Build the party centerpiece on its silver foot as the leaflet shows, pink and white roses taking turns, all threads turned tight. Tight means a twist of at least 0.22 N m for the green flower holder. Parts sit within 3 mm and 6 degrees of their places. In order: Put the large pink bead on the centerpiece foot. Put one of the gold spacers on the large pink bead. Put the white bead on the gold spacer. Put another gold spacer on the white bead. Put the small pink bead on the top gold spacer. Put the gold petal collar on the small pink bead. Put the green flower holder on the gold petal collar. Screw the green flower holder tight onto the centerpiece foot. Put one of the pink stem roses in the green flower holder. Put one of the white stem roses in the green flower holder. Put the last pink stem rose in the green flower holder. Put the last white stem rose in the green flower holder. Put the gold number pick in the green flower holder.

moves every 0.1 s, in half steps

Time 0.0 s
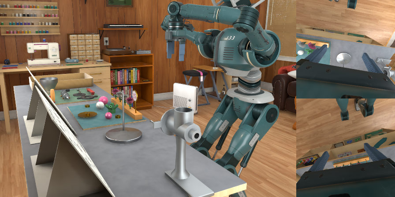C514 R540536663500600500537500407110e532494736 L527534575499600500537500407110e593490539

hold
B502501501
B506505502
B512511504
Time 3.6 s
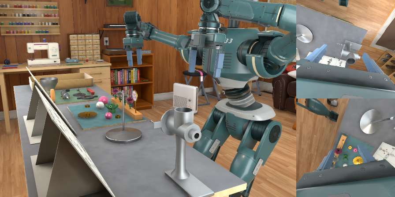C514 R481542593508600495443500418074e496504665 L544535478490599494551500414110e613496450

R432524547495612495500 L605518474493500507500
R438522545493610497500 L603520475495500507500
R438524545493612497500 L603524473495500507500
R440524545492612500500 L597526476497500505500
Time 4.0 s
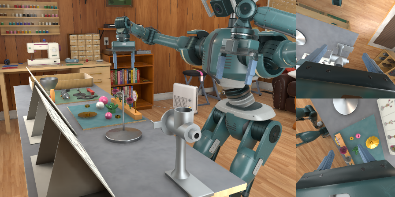C514 R467547603503599485401501487074e501511673 L566540473483598490551500414110e638509450

R443524549492610502500 L578526482496500503500
R445524550492610502500 L554524487498500502500
R445524552493610504500 L527516492
R448524554493610506500 L509506496
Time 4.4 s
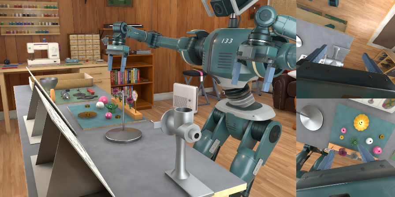C514 R455553614487598484423500564074e506517679 L576544470482598490551500414110e651520454

R451526557495612507500
R453526561495612507500
R456528562498612509500
R456530566500610508500
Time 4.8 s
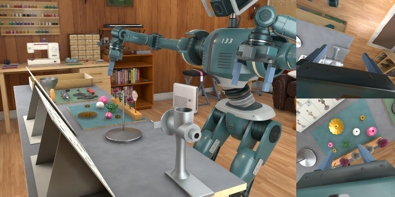C514 R445559627474597499496500600074e509520682 L576544470482598490551500414110e651520454

R459530570500610508500e495494497 Le500500500
R464532573502612508500
R464534575504612507500
R467542578506610507500
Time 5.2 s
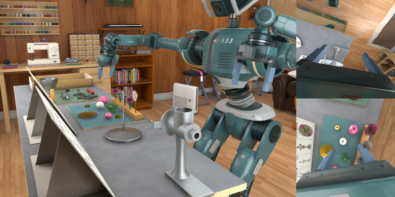C514 R437566643478595522571500570074e507518680 L576544470482598490551500414110e651520454

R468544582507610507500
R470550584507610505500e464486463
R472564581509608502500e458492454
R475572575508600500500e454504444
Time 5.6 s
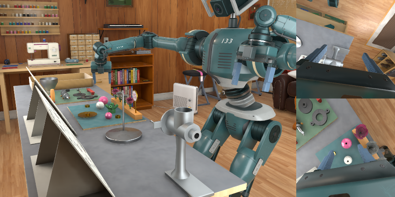C514 R431579660502593537600500496074e499517672 L576544470482598490551500414110e651520454

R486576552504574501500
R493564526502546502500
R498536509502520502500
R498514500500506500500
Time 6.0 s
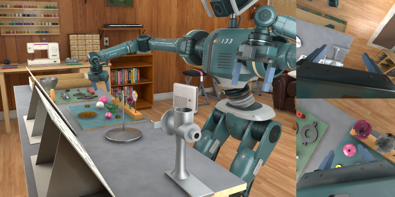C514 R429590666513592537594500467074e493520664 L576544470482598490551500414110e651520454

hold
hold
hold
R489488488
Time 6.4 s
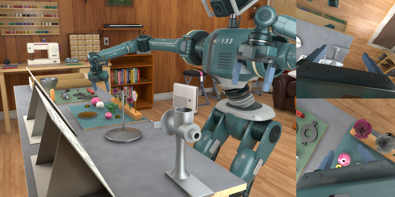C514 R429590666513592536594500467074e492520664 L576544470482598490551500414110e651520454

R477482476
R471494467
R472514471502498500500
R482540481
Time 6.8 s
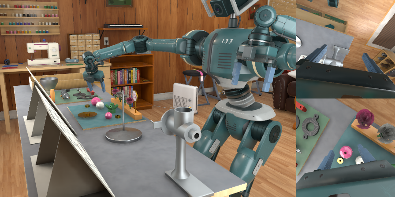C514 R423590659513592537594500467074e488521656 L576544470482598490551500414110e651520454

R493560493
R498564500
R498554500
R500530498
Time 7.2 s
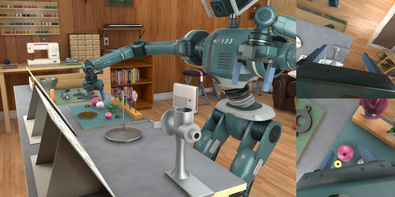C514 R423602659513592537595500467074e486527651 L576544470482598490551500414110e651520454

hold
hold
hold
R500500502500500500460
R500500502500500500460
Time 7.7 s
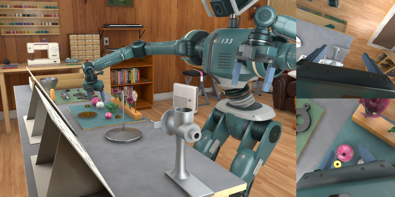C514 R423603659513592537594500467073e486527651 L576544470482598490551500414110e651520454

R500500500500500500460
R500500500500500500460
R500500500500500500460
R500500500500500500490
R500500500500500500490
R500500500500500500490
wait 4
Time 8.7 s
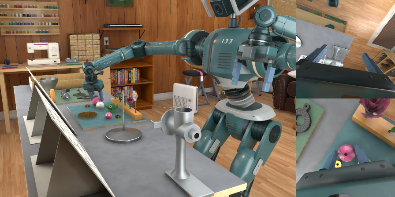C514 R423603659513592537595500467054e486527651 L576544470482598490551500414110e651520454

R501470496500492500500
R504438489500482500500
R512418467500462500500
R519414445500442500500
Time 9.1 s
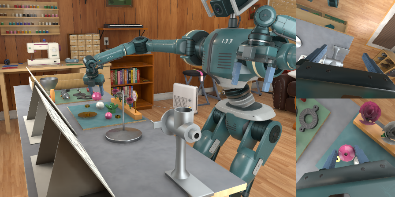C514 R424592656507592538598500482054e489521658 L576544470482598490551500414110e651520454

R527418423500424498500
R534424405500410498500e531468543
R536434397502400498500
R537442394502394498500
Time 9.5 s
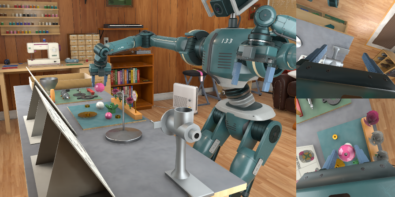C514 R430575637482592535589500545054e496514668 L576544470482598490551500414110e651520454

R537450394500394498500
R537454394500394498500
R539460394500392500500
R541462393500392500500e507490507
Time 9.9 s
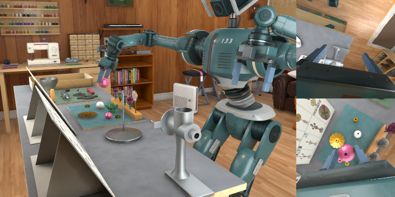C514 R439565615462592512529500596054e499514672 L576544470482598490551500414110e651520454

R543464393500394498500e502484500
R547464390500392498500
R550464388500392498500
R554466385500392498500
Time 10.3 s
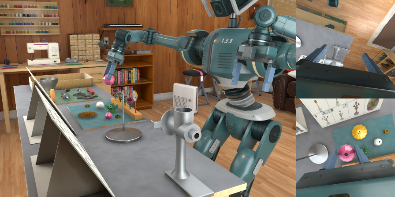C514 R449557592465592482452499588054e498511670 L576544470482598490551500414110e651520454

R555468380500396498500
R559470380500402500500e465472438
R558472384500414500500e465468430
R554478395500430498500e469472429
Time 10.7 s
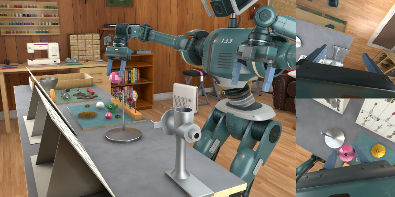C514 R461550566486592464406499534054e491505658 L576544470482598490551500414110e651520454

R542488418498450498500e475486438
R527498443498468500500
R514500471
R504500491500496500500
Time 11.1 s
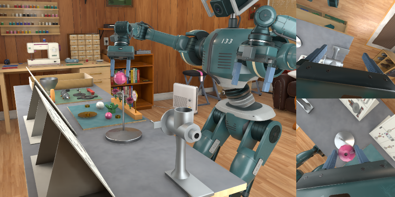C514 R468549553497592461400499507054e487503648 L576544470482598490551500414110e651520454

hold
hold
R505494485
R509488465
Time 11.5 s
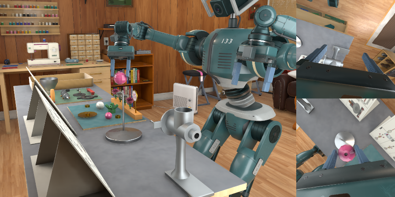C514 R468548552497592461400500507054e487503647 L576544470482598489551500414110e651520454

R515490446500502498500
R518500441
R514514458
R506520480
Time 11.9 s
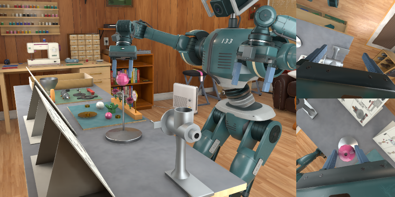C514 R471548541497592461400500508054e484501637 L576544470482598490551500414110e651520454

R501514496
hold
R500500500
hold
hold
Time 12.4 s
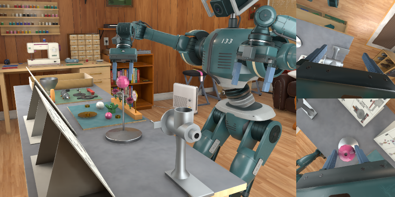C514 R471550541497592461400500508054e484502636 L576544470482598490551500414110e651520454

R500506498
R500514498
R500518498
R500516500
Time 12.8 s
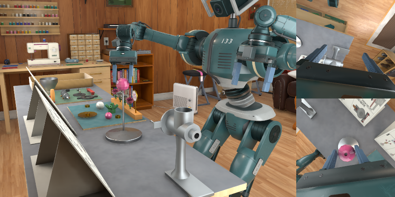C514 R471553540497592461400501508054e484503636 L576544470482598490551500414110e651520454

R500512500
R500516500
hold
hold
R500506500
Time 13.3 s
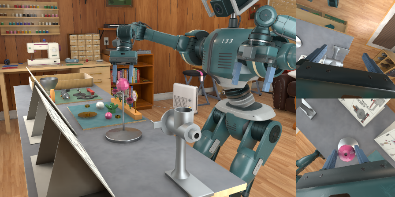C514 R471553540497592460400500508054e484503636 L577544470482598489551500414110e651520454

R500498500e502490498
R502496500
R504496499
hold
